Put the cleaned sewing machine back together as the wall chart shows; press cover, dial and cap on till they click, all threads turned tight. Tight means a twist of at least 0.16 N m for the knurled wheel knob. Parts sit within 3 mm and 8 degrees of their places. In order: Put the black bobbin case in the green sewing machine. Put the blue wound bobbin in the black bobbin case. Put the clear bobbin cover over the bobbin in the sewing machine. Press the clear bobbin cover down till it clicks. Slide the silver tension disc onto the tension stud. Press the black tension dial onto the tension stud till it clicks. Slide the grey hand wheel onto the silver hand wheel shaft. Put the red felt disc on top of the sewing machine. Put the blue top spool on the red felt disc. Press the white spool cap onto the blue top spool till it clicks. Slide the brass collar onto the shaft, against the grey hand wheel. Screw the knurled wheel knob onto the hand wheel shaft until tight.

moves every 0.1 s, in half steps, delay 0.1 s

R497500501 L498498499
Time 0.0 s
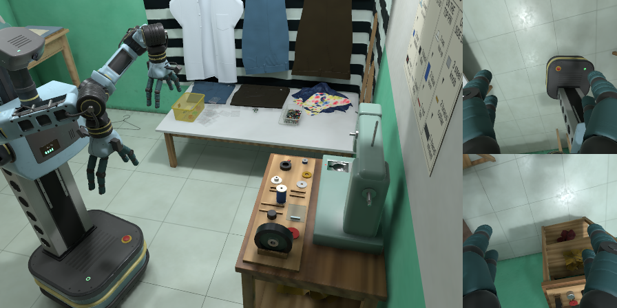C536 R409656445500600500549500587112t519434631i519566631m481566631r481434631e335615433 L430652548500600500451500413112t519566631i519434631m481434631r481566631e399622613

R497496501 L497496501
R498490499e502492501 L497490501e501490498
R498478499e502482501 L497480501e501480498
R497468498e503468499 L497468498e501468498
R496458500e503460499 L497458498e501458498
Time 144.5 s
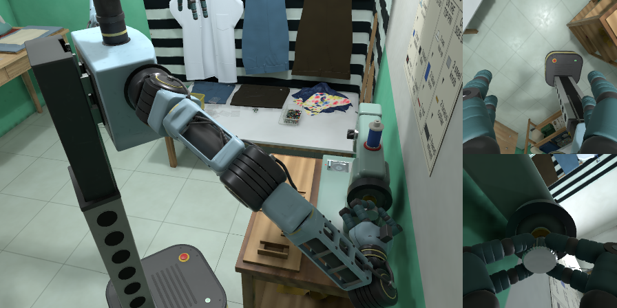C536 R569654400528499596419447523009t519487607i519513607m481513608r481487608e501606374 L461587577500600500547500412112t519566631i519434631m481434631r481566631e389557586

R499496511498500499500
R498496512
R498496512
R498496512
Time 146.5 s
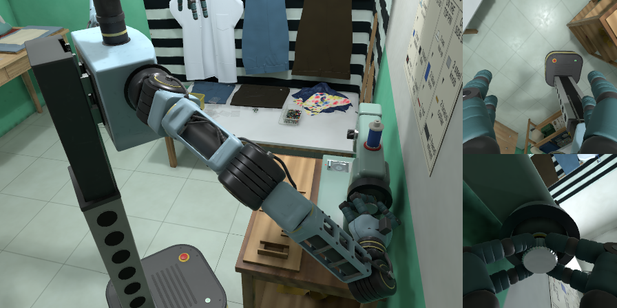C536 R570654405528499596422442522009t519487607i519513607m481513608r481487608e500605373 L461587577500600500547500412112t519566631i519434631m481434631r481566631e389557586

R498498503530500609500
R496498503532500619500
R496498503535500621500
R496498503535498621500
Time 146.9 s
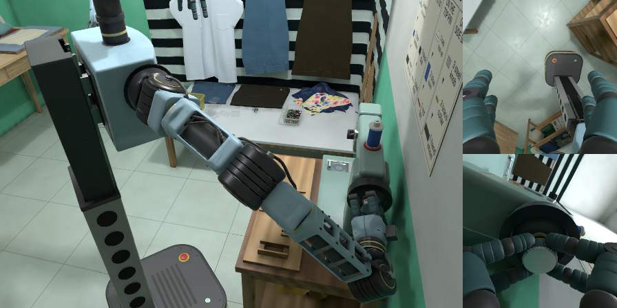C536 R570654405528500596468406509009t519488607i519513607m481513608r481487607e500604373 L461587577500600500547500412112t519566631i519434631m481434631r481566631e389557586

R496498503535498621500
R496498503533498622500
R496498503533500622500
R496498503533500620500
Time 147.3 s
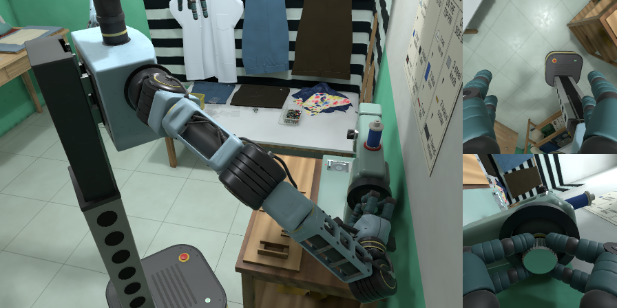C536 R570654405527500596539409489009t519488607i519513607m481513608r481487607e500605373 L461587577500600500547500412112t519566631i519434631m481434631r481566631e389557586

R496498503535500621500
R496498503535500621500
R496498503535500621500
R496498503535500621500
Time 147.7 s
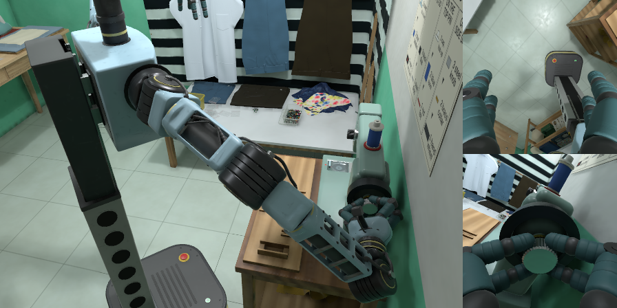C536 R570654405528500596589462474009t519488607i519513607m481513608r481487607e500604373 L461587577500600500548500412112t519566631i519434631m481434631r481566631e389557586

R496498503535500621500
R496498503532498614500
R496498500524500580500
R495498497
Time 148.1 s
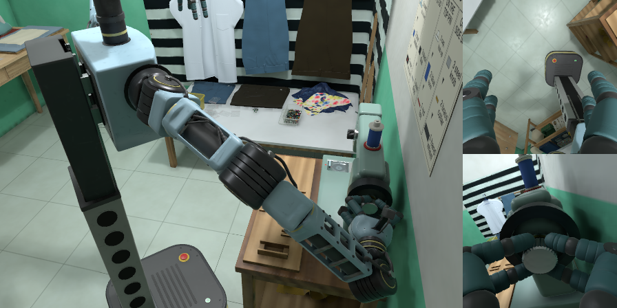C536 R570654405527500596591534474009t519488607i519513607m481513608r481487607e500604373 L461587577500600500547500412112t519566631i519434631m481434631r481566631e389557586

hold
hold
R495498497500500500500
hold
hold
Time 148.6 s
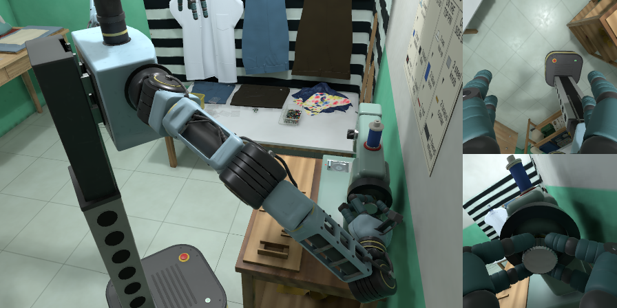C536 R570654405528500596586544475009t519488608i519513608m481513608r481487607e500604373 L461587577500600500548500412112t519566631i519434631m481434631r481566631e389557586

R497498501
hold
hold
hold
R497498501500500500500
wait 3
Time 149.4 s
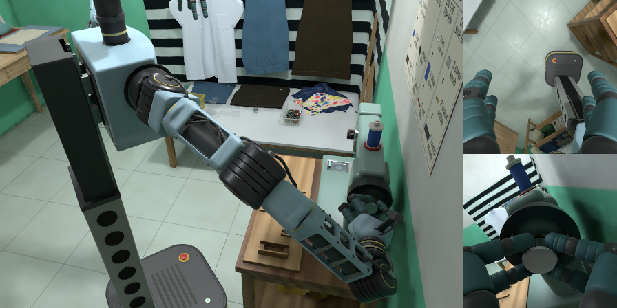C536 R570654405528500596586544475009t519487608i519513608m481513608r481487608e500604373 L461587577500600500547500412112t519566631i519434631m481434631r481566631e389557586

Ri500491494m500491494
R497498498t500503498i500495497m500495497r500505497
R495498497499500497500t500499500i500501500m500501500r500499500
Rt500497500i500502500m500502500r500497500
R495498497499500490500t500496500i500504500m500504500r500496500
R495498497488500456500t500492500i500508500m500508500r500492500
R497498498476500416500t500491500i500509500m500509500r500492500
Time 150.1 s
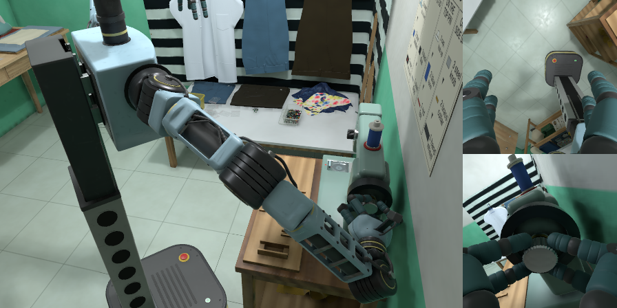C536 R570654404527500596588541475017t519484608i519516608m481516608r481483608e500604373 L461587577500600500548500412112t519566631i519434631m481434631r481566631e389557586

R498498499468500386500t500494501r500495501
R497500501467500376500t500498501i500502501m500502501
R499498502465500375500
R497498501465500375500
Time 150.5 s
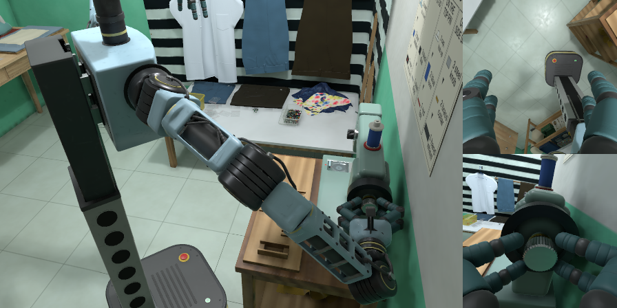C536 R569654404527499596593474473031t519477609i519523609m481523609r481477609e500605373 L461587577500600500547500412112t519566631i519434631m481434631r481566631e389557586

R497498501463500374500t500501500
R497498501464500372500
R497498501464500372500
R497498501466500373500
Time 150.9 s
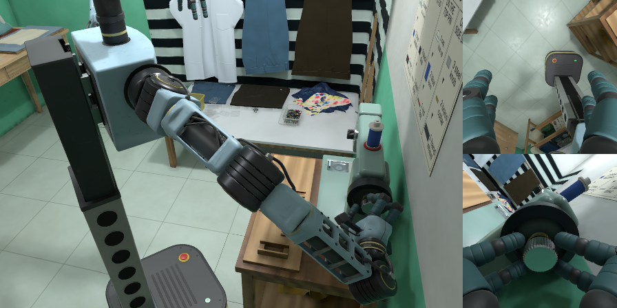C536 R569654404527500596539408489029t519478609i519523609m481523609r481477609e499606373 L461587577500600500547500412112t519566631i519434631m481434631r481566631e389557586

R497498501465502375500
R497498501465502375500
R497498501463502374500
R497498501464500372500
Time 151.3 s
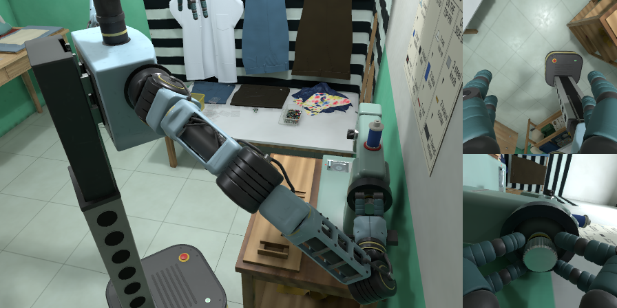C536 R569654404528499596474404507029t519478609i519523609m481523609r481477609e499606373 L461587577500600500547500412112t519566631i519434631m481434631r481566631e389557586

R497498501464500372500e504498505
R497498501463500374500
R497498501463502374500
R497498501463502374500
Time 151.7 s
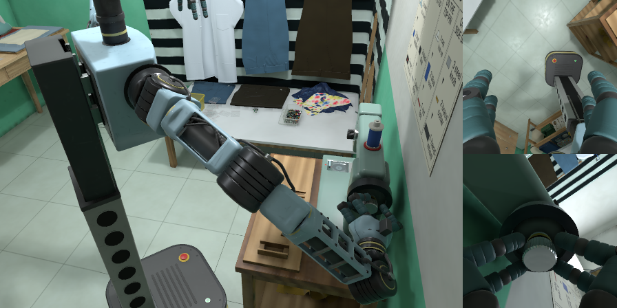C536 R569654404527499596415452524029t519478609i519523609m481523609r481477609e499606373 L461587577500600500547500412112t519566631i519434631m481434631r481566631e389557586

R496498500464500372500
R498498499464500372500
R498498499463500374500
R497498501467500380500
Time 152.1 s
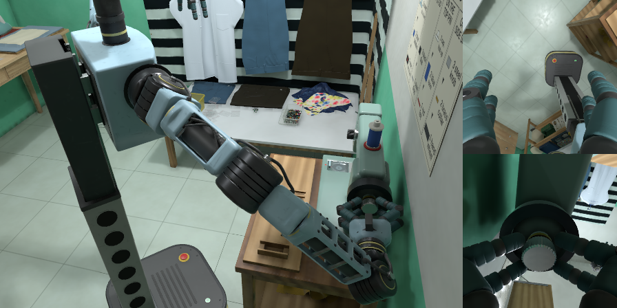C536 R569654404527499596408530526029t519478609i519523609m481523609r481477609e499606372 L461587577500600500547500412112t519566631i519434631m481434631r481566631e389557586

R497498501476500416500
R497498501488500456500
hold
R497498501498500499500
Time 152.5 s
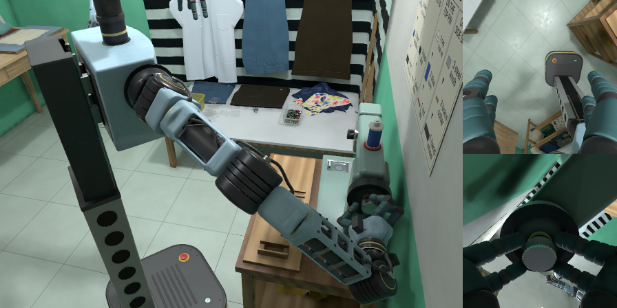C536 R569654404527500596432571519029t519478609i519523609m481523609r481477609e499606372 L461587577500600500547500412112t519566631i519434631m481434631r481566631e389557586

hold
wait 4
R498496499
hold
hold
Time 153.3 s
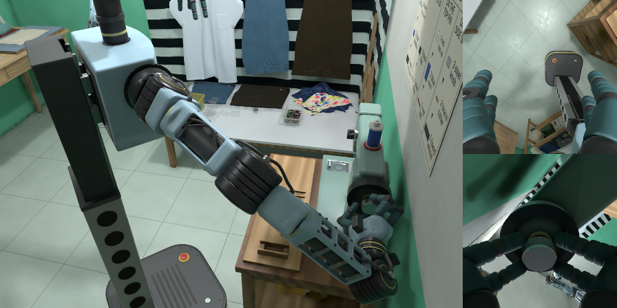C536 R569654404527500596432571519029t519478609i519523609m481523609r481477609e498606372 L461587577500600500547500412112t519566631i519434631m481434631r481566631e389557586

hold
Rt500505500i500495500m500495500r500505500
hold
Rt500505500i500495500m500495500r500505500
Rt500505500i500495500m500495500r500505500
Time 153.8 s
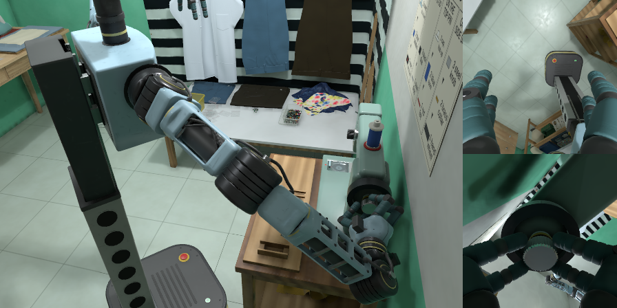C536 R570654404527500596432571519021t519482609i519519609m481519609r481481609e498606372 L461587577500600500547500412112t519566631i519434631m481434631r481566631e389557586

R497498501502500501500t500505500i500495500m500495500r500505500
Rt500499500i500495500m500499500r500505500
Ri500500499m500501499r500505500
R496498503502500508500t500502499i500498498m500497498r500501499
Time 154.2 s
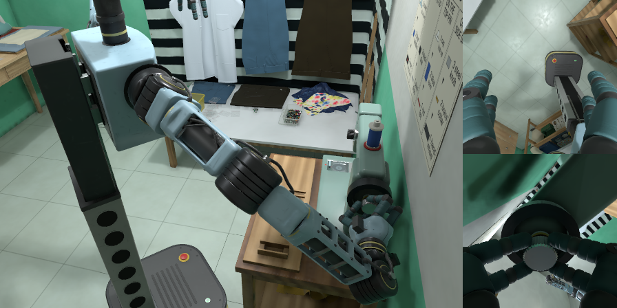C536 R570654404527500596432570519015t519484610i519516610m481516610r481485609e499606372 L461587577500600500547500412112t519566631i519434631m481434631r481566631e389557586

R497498501510500543500t500506498i500495497m500494497r500503497
R497498501522500583500i500494497m500493497r500504497
R497498501531500612500t500504498r500504497
R496498500534500623500i500494497m500494497r500505497
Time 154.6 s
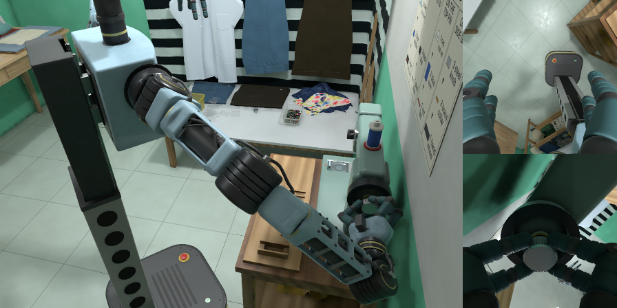C536 R570654404527500596418553523013t519485609i519515609m481515609r481486609e498606372 L461587577500600500547500412112t519566631i519434631m481434631r481566631e389557586

R496498500535500625500t500504497i500494496m500494496
R496498500535500625500t500505497i500494496m500493496r500506496
R496498500535500625500
R496498500535500625500
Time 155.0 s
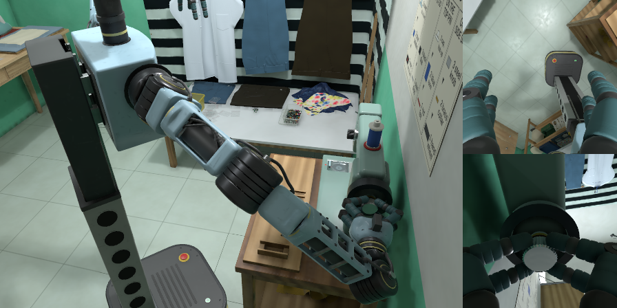C536 R570654404527500596406478526012t519485609i519514609m481514609r481487608e499606372 L461587577500600500548500412112t519566631i519434631m481434631r481566631e389557586

R496498500535500625500e506492506
R497498498535500625500
R497498498535500625500
R497498498535500625500
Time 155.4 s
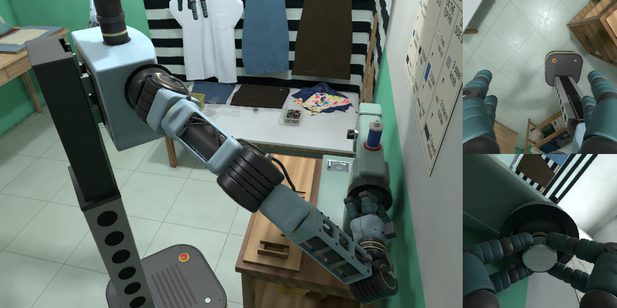C536 R570654404527500596457411512012t519485609i519514609m481514609r481487608e500605373 L461587577500600500548500412112t519566631i519434631m481434631r481566631e389557586

R496496500535500625500
R497498498535500625500
R497498498535500625500
R497498498535500625500
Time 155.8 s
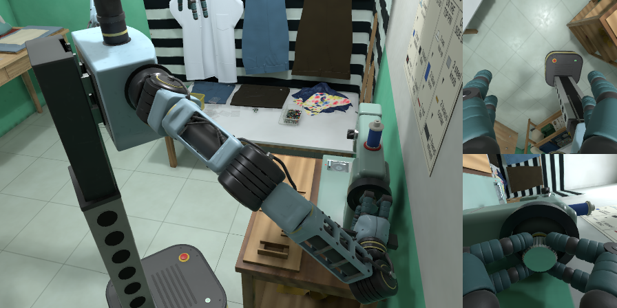C536 R570654404527500596521403494012t519486609i519513609m481514609r481487608e500605373 L461587577500600500547500412112t519566631i519434631m481434631r481566631e389557586

R497496498535500625500
R497496498535500625500
R497496498535500625500
R497496498533502624500
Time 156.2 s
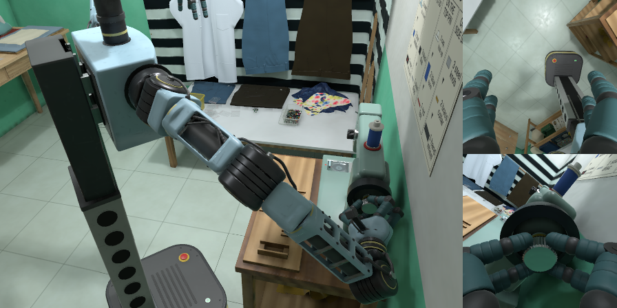C536 R570654404527500596586456476012t519486609i519513609m481514609r481487608e500605373 L461587577500600500547500412112t519566631i519434631m481434631r481566631e389557586

R497496498533500624500
R497498498532500619500
R497498498524500584500
hold
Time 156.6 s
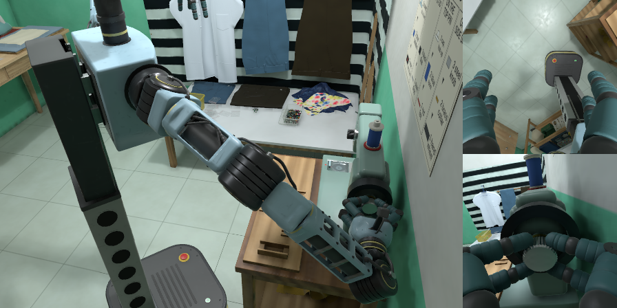C536 R570654404527500596594522474012t519486609i519513609m481514609r481487608e500605373 L461587577500600500547500412112t519566631i519434631m481434631r481566631e389557586

hold
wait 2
Rt500503498i500495497m500495497r500503497
Rt500499499i500501498m500500498r500498499
Rt500494500i500507500m500506500r500492500
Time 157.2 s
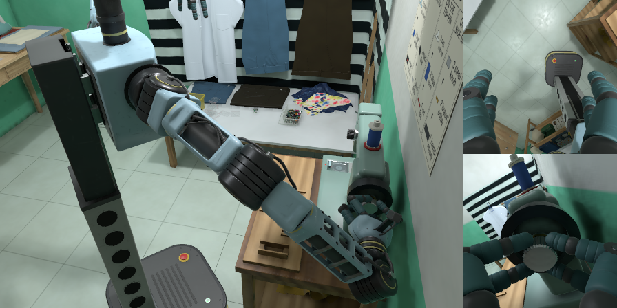C536 R570654404527500596588541475012t519486609i519514609m481514609r481487608e500605373 L461587577500600500547500412112t519566631i519434631m481434631r481566631e389557586

R497496498496500491500t500492501i500509501m500508501r500491501
R497496498486500455500t500493501i500508501m500508501r500491501
R497498501476500416500m500505500r500495500
R499500502470500387500t500499500i500502500m500502500r500498500
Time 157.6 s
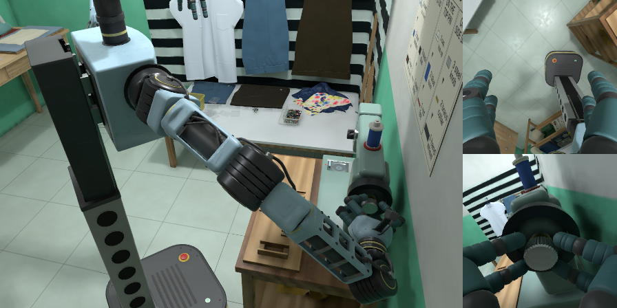C536 R569654404527500596593527474029t519477609i519522609m481522609r481478609e499605373 L461587577500600500547500412112t519566631i519434631m481434631r481566631e389557586

R499498502466500377500
R497498501465500375500i500499500m500499500e503498502
R496498500465500375500
R497498501465500375500
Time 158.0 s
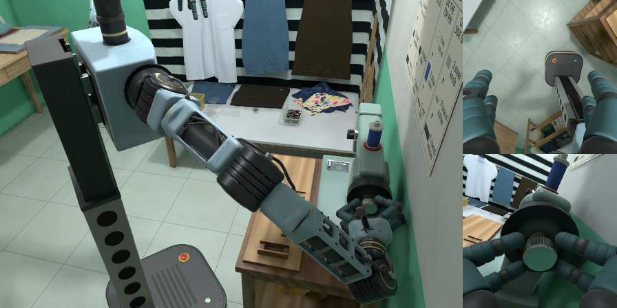C536 R569654404527500596585453476030t519477609i519523609m481523609r481477609e499605373 L461587577500600500547500412112t519566631i519434631m481434631r481566631e389557586

R498498499465500375500
R497498501463500374500
R497498501463500374500
R497498501463500374500
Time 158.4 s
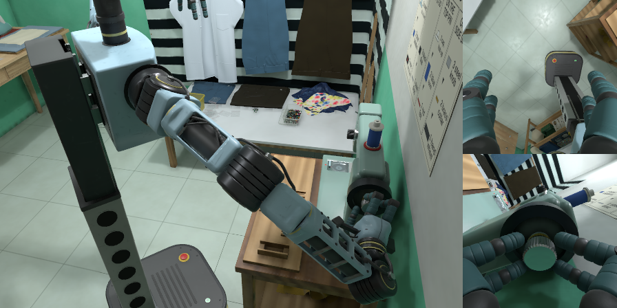C536 R569654404528500596519402495029t519477609i519522609m481522609r481477609e499605372 L461587577500600500547500412112t519566631i519434631m481434631r481566631e389557586

R497498501465498375500
R498498499465498375500
R497498501465500375500
R497498501465500375500
